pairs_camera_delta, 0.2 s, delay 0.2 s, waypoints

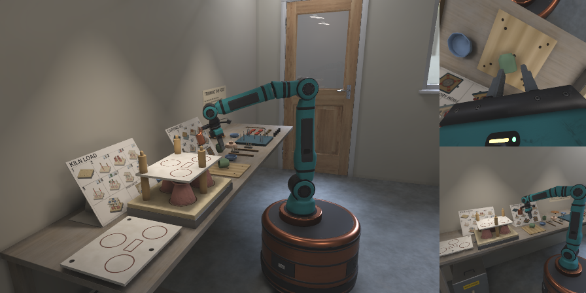R 14 2 1832, 31 89 32, 28 24 -93, 34. Base. Camera 648, -3 -96 -27

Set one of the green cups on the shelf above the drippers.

position x=-5 y=+17 z=+24 rotation rx=+2.5 ry=+2.7 rz=-5.4 grip=+31 | base forward=+0 left=-1 turn_left=+0.0
